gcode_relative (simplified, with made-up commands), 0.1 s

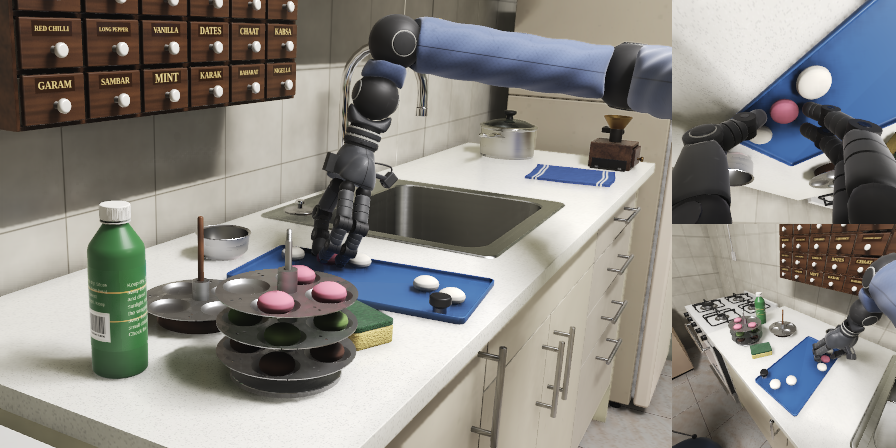R 610 -628 940, 25 23 -94, -46 88 9, 45, tips 0 -34 176, 15 33 178, -15 33 178. Camera 501 608 1307, 7 -96 -25, -100 -9 4

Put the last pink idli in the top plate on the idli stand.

G91 G1 X0.0 Y0.0 Z0.0 A0.0 B0.0 C0.0 S43.7
M100 (thumb) 0.0 1.4 -0.1
M100 (index) 0.0 -1.9 0.7
M100 (middle) 0.0 -1.6 0.0
